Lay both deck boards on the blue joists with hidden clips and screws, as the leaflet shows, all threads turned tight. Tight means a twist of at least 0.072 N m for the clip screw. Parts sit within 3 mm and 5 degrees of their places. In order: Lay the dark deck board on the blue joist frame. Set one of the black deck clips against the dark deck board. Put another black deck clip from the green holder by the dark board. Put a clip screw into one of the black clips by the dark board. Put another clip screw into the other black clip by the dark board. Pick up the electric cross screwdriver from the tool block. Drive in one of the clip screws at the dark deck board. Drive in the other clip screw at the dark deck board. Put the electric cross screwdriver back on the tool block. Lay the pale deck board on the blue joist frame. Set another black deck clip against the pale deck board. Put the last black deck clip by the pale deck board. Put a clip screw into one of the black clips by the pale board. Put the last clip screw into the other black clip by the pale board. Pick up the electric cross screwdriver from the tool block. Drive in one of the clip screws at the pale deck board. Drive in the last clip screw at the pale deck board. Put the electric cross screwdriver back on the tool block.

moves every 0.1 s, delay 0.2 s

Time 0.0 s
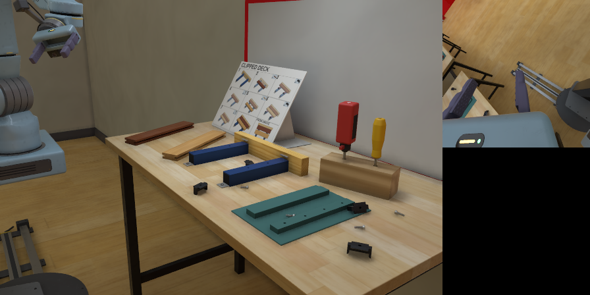C517 R392520484490551415404517522072e335452561

hold
R501501502501499500500
R503503505502497500500
R505506511504493500500
R507509517507489499500
R509512521510487499500
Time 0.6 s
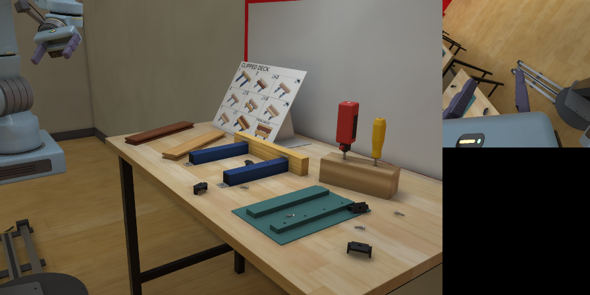C517 R392521485491552415403517520072e335452561

R511513523511486500500
R512515524511485501500
R511514525511484502500
R511514525511485502500
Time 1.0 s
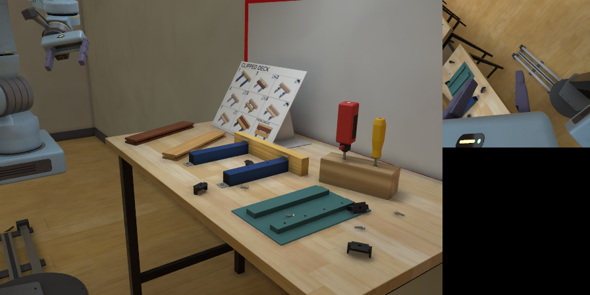C517 R397526495509565424401515501072e329452564

R511515526511485502500
R511514527511484503500
R510514527511484504500
R510515527510485505500
